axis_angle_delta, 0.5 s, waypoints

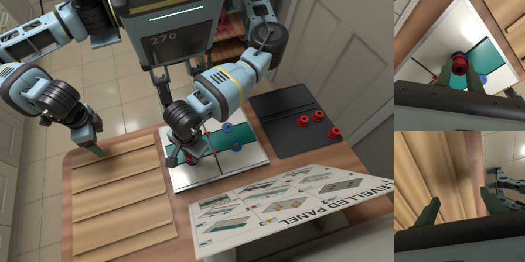R 400 -346 106, 1 1 -100, -100 0 -1, 81. L 524 -86 62, 0 0 -100, -82 -57 0, 28. Base. Camera 811 -108 701, -50 9 -86, 30 95 -7

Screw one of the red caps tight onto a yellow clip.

right position: 0.0 0.0 0.0; rotation: -0.09 -1.00 0.02 0.5
left position: 0.0 0.0 -0.1; rotation: -0.24 0.01 0.97 1.9; gripper: 4.3
base: 0.0 0.0 0.0
